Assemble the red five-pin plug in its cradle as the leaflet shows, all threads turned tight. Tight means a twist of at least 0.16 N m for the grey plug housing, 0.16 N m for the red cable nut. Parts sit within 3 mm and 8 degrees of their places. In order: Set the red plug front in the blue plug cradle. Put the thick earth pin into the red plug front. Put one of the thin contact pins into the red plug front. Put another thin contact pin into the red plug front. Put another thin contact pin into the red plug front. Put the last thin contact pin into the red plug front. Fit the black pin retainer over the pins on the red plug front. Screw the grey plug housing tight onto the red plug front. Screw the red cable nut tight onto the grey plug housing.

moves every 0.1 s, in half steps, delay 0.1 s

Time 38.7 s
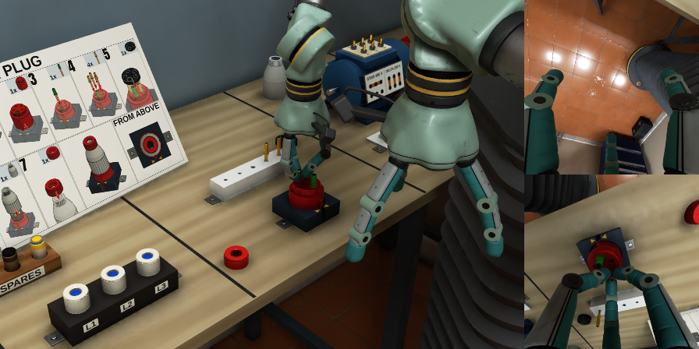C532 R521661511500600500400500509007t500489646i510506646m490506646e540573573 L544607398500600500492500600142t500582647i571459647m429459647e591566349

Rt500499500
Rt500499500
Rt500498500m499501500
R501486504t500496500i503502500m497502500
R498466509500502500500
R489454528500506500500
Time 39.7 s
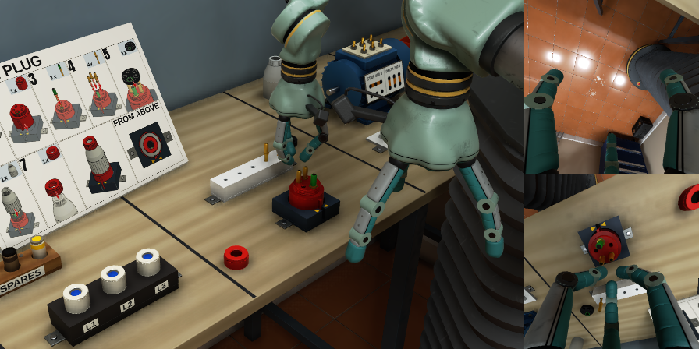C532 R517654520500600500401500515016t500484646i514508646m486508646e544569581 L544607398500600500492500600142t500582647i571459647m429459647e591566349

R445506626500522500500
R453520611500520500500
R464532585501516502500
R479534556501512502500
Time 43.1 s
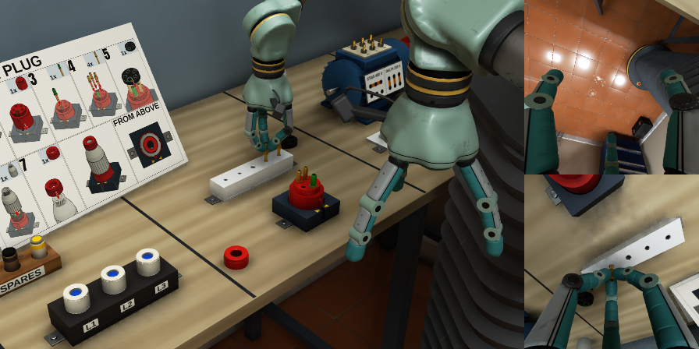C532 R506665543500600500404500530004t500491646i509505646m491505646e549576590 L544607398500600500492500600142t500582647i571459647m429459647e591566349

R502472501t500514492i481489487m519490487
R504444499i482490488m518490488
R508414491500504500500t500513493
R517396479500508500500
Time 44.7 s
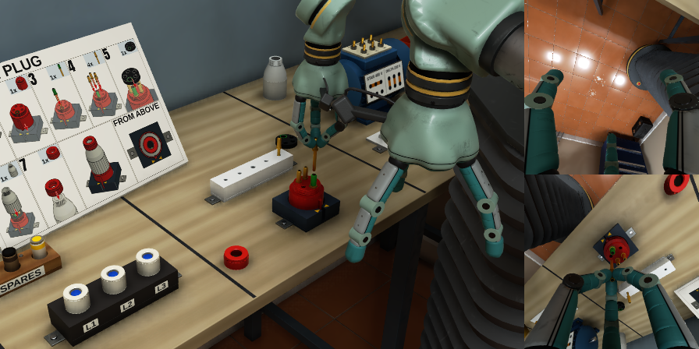C532 R528647512500600501412500547003t500492645i508505645m491505645e543567577 L544607398500600500492500600142t500582647i571459647m429459647e591566349

hold
hold
hold
hold
hold
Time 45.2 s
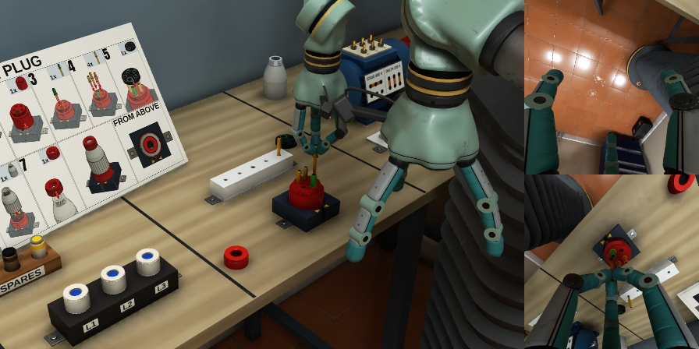C532 R528649512500600500412500547003t500492645i508505645m491505645e543567577 L544607398500600500492500600142t500582647i571459647m429459647e591566349

hold
hold
R503498503
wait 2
R502502501
R502508501
R502514501
R502520501
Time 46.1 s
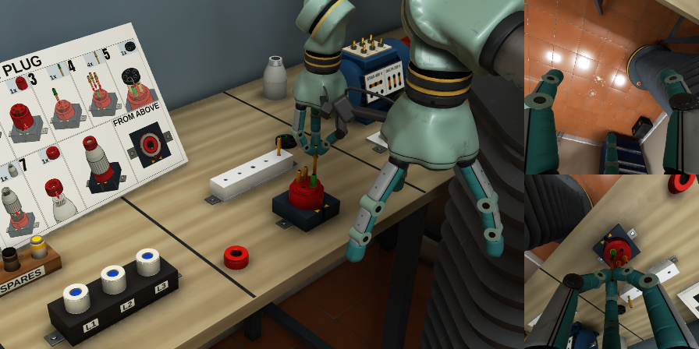C532 R528649512500600500412500547003t500492645i508505645m491505645e543568577 L544607398500600500492500600142t500582647i571459647m429459647e591566349

R503530503
R501540504
R501550504
R501552504
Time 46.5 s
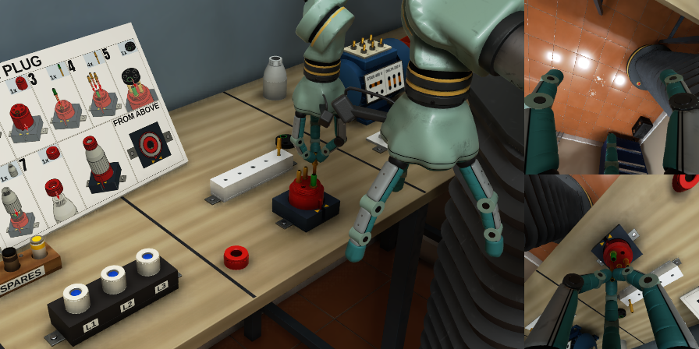C532 R528653512500600500412500547003t500492645i508505645m491505645e542571577 L544607398500600500492500600142t500582647i571459647m429459647e591566349

R503540503
hold
hold
hold
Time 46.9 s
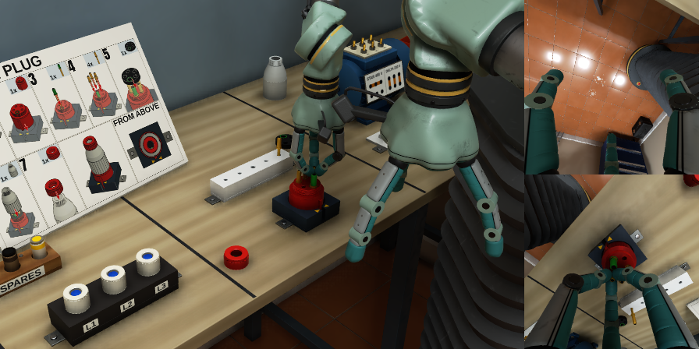C532 R528660512500600500412500547003t500492645i508505645m491505645e541575576 L544607398500600500492500600142t500582647i571459647m429459647e591566349

hold
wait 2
Rt500506497i491496495m509496495
Rt500501500i499500500m501500500
Rt500498500i501501500m499501500
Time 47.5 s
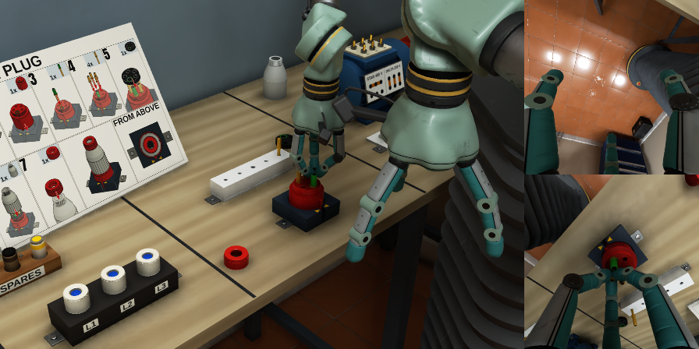C532 R528661512500600500412500547004t500491646i509505646m491505646e541575576 L544607398500600500492500600142t500582647i571459647m429459647e591566349

Rt500498500i502501500m498501500
hold
hold
R499486504t500498500i502501500m498501500
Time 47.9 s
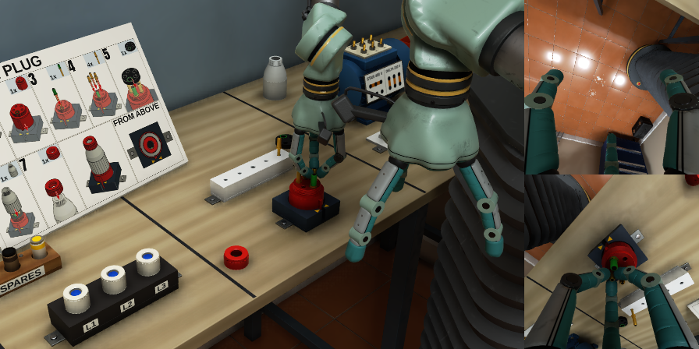C532 R528661513500600500412500547008t500489646i511506646m489506646e541575576 L544607398500600500492500600142t500582647i571459647m429459647e591566349

R497464511500502500500
R487452535500508500500
R474454568500514500500t500498500
R461466603500520500500t500498500m499501500
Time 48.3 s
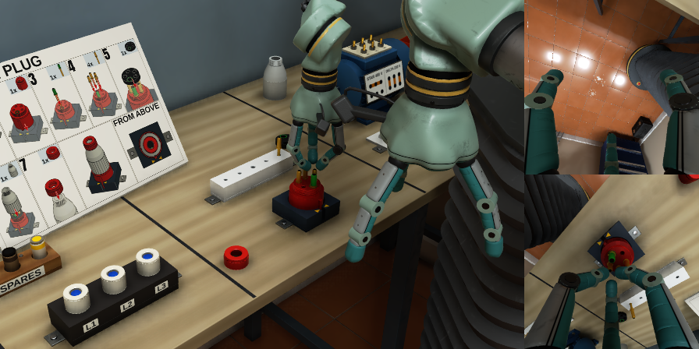C532 R526655516500600500413500550012t500487646i513507646m488507646e543572580 L544607398500600500492500600142t500582647i571459647m429459647e591566349

R451480626500524500500t500497500i501501500
R446494638500526500500t500498501m499501501
R445506641500526500500i501501501m499501501
R450520625500524500500t500499501e541510555
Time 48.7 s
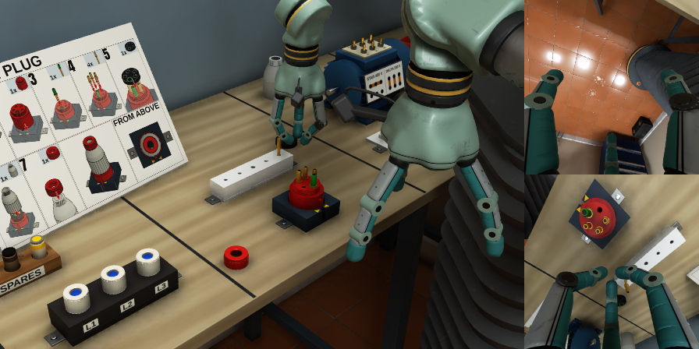C532 R518654536500600500421500561016t500484646i513508646m486508647e552571593 L544607398500600500492500600142t500582647i571459647m429459647e591566349

R462532598500522500500
R475534565500516500500
R488524537
hold
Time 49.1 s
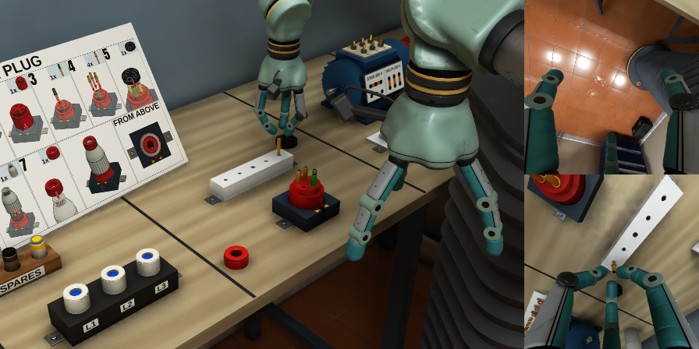C532 R513659549500600500427501568016t500484647i514508647m486508647e556573598 L544607398500600500492500600142t500582647i571459647m429459647e591566349

hold
hold
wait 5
R503496497
hold
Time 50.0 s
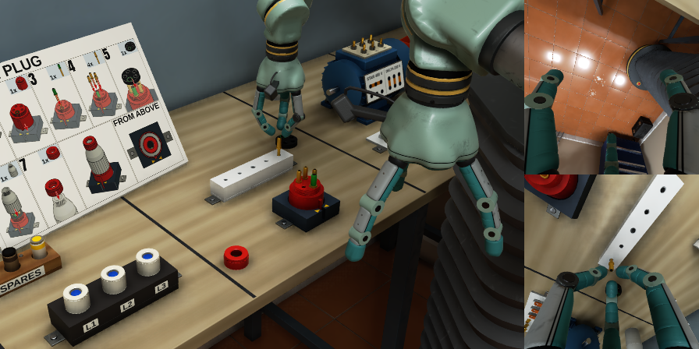C532 R512659549500600500427500569016t500484647i514508647m486508647e556574598 L544607398500600500492500600142t500582647i571459647m429459647e591566349

hold
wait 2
R502508499
R502520499
R502530499
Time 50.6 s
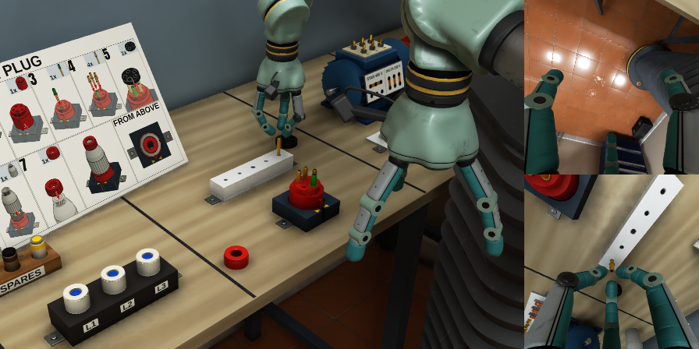C532 R513660549500600500427500568016t500484647i514508647m486508647e556574598 L544607398500600500492500600142t500582647i571459647m429459647e591566349

R502532499
R502524501
R504514501
hold
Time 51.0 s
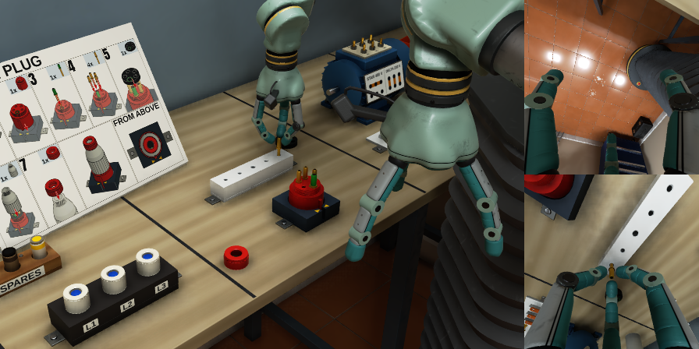C532 R512664549500600500427500569016t500484647i514508647m486508647e555576597 L544607398500600500492500600142t500582647i571459647m429459647e591566349

Rt500505500i496497500m504497500
Ri495497500
Rt500506500m505497500
Rt500508497i490494495m510494495
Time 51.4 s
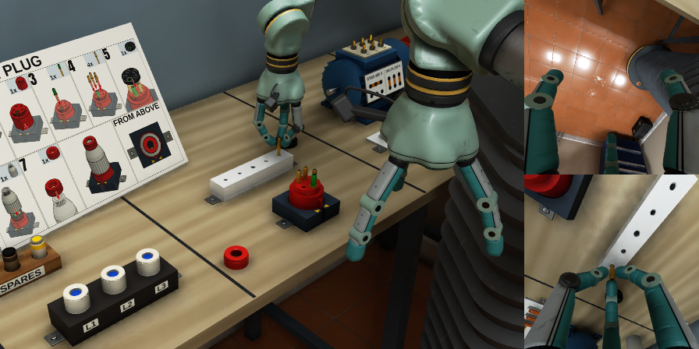C532 R513665549500600500427500569011t500487647i512507647m488507647e555577597 L544607398500600500492500600142t500582647i571459647m429459647e591566349

R502494501t500501499i498499499m501499499
R502470501t500504498i494497497m505497497
R503442497t500507497i491495495m509495495
R507420473500506500500t500509496i489494494m511494494
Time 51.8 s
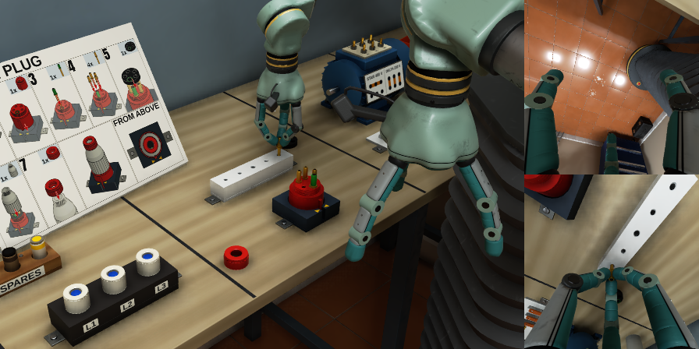C532 R513663549500600500427500568005t500490646i509505647m490505646e556575598 L544607398500600500492500600142t500582647i571459647m429459647e591566349

R516410446500510500500
R523412412500516500500t500506497i491494495m509495495
R529416390500518500500t500505497i493495496m508496496
R532424374502520499500i494496496m507497496
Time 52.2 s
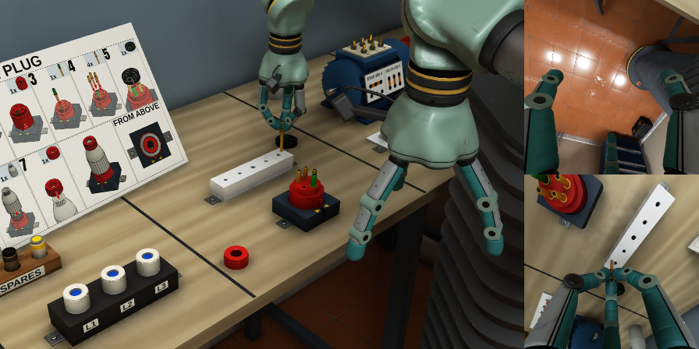C532 R514651541500600500431500572004t500490646i508505646m491505646e553569594 L544607398500600500492500600142t500582647i571459647m429459647e591566349

R535432367500520500500t500504498i494497497m506497497
R538446364500520500500
R536462371500518500500t500506497i491495495m508496496
R531490391500516500500
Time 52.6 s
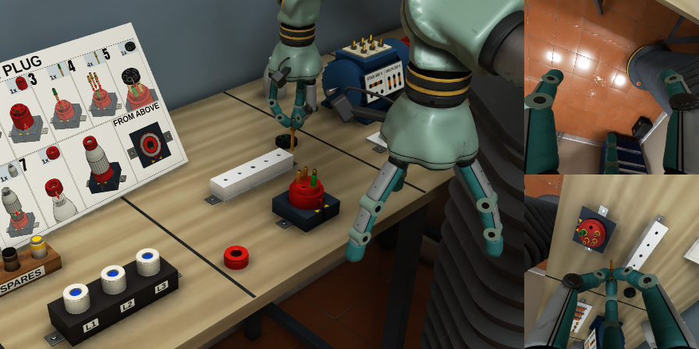C532 R519641520500600500439500579004t500490646i509505647m491505646e546564581 L544607398500600500492500600142t500582647i571459647m429459647e591566349

R523520421500514500500
R516546454i492495495
R508558479
R505546494
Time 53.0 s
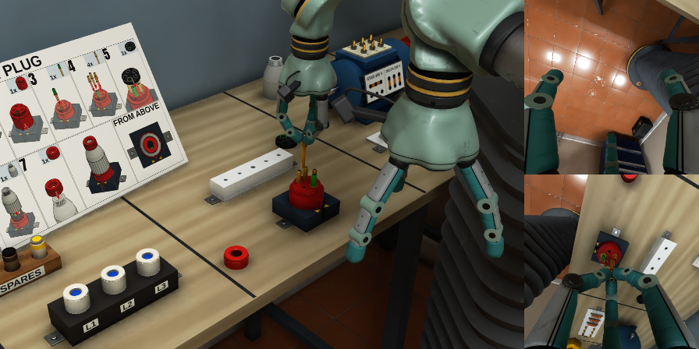C532 R522644508500600501444499583004t500490646i509505646m491505646e541567573 L544607398500600500492500600142t500582647i571459647m429459647e591566349

hold
R502510501
hold
hold
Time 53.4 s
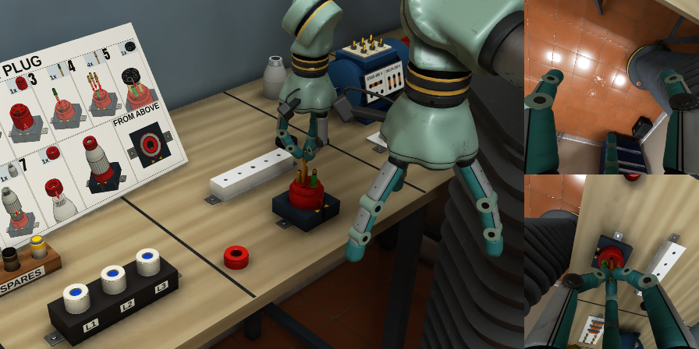C532 R522648507500600501445500583004t500490646i508505646m491505646e540569572 L544607398500600500492500600142t500582647i571459647m429459647e591566349

Ri491495495m509495495
hold
hold
hold
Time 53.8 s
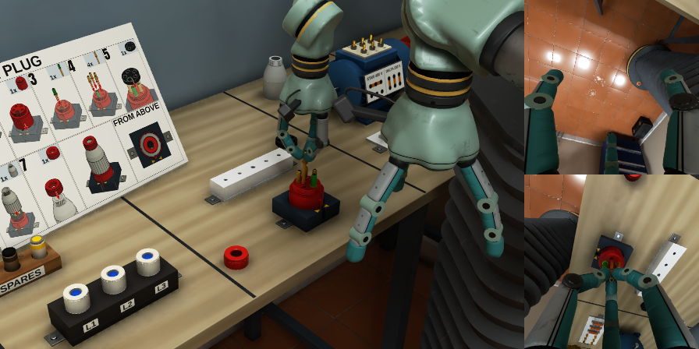C532 R523649507500600501445500583004t500490646i508505646m491505646e540569572 L544607398500600500492500600142t500582647i571459647m429459647e591566349

hold
R503498503
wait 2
R503502503
R503506503
R502514501
R502520501
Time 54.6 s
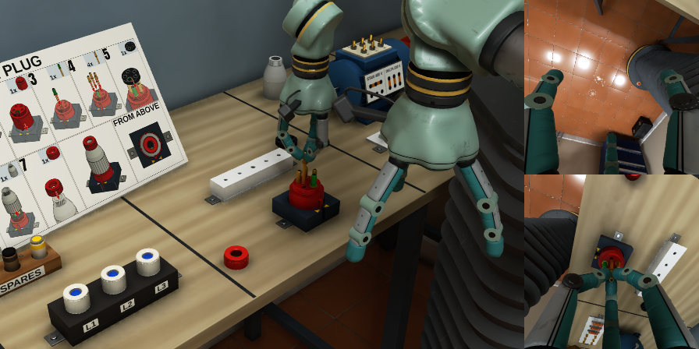C532 R523649507500600501445500583004t500490646i508505646m491505646e540570572 L544607398500600500492500600142t500582647i571459647m429459647e591566349

R502530501
R501540504
R503550503
R501552504
